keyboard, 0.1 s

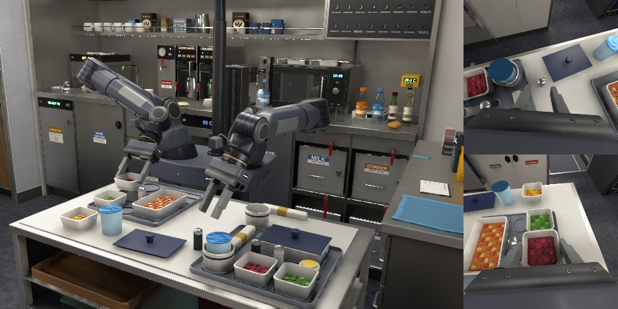R -304 417 1231, -33 71 -63, -89 0 46, 74. L -44 392 929, -42 84 -35, -64 0 77, 39. Base. Camera 491, 1 26 96, 100 -2 0

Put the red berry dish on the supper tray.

R> f3 x6
